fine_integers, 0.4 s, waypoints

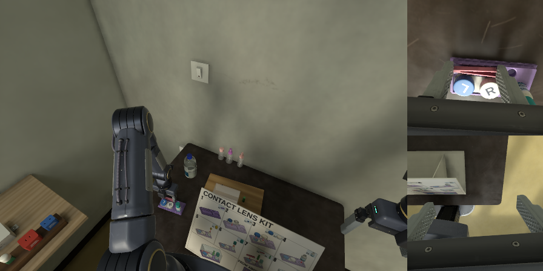R 337 -277 1121, 0 0 -100, 0 -100 0, 110. L 383 374 739, 1 0 -100, 8 -100 0, 57. Base. Camera 48 34 1590, 66 29 -69, 40 -91 0
33736,-27682,112060,31405,1,-32,11000,38269,37421,73862,-31368,-1299,-87,5694,0,0,0

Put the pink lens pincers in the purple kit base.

33735,-27690,112052,31408,1,-17,11000,38280,37404,73434,-31359,-1286,-101,7194,13,-9,3
